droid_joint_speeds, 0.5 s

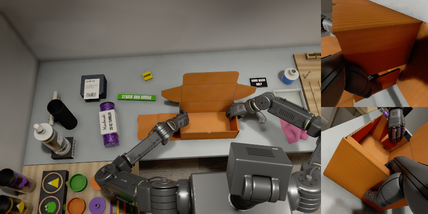R joints 56 47 -81 92 100 -48 -57, 473 -125 830, 0 5 -100, 7 100 5, 10, tips 13 28 104, 18 50 106, 4 51 105, -11 52 101, -23 52 92. L joints 23 49 -55 111 31 -30 -46, 498 130 835, 75 6 -66, -3 100 6, 0, tips 10 -31 104, 16 -41 105, 4 -43 105, -10 -41 102, -23 -41 91. Torso joints 751. Base. Camera -39 188 2113, 42 3 -91, -4 -100 -5

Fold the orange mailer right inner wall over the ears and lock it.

[-0.04, -0.02, -0.04, -0.01, -0.12, 0.06, 0.09, 1.00, 0.001, -0.005, 0.001, 0.001, 0.006, 0.002, 0.000, 0.004, 0.002, 0.000, 0.000, 0.000, -0.001, 0.001, 0.000, 0.01, 0.00, 0.00, -0.01, 0.01, 0.00, 0.00, 1.00, 0.003, 0.007, 0.004, 0.001, -0.006, 0.004, 0.000, 0.006, -0.002, -0.002, -0.004, 0.001, 0.000, 0.000, 0.000, -0.001, 0.000, 0.000, 0.000]
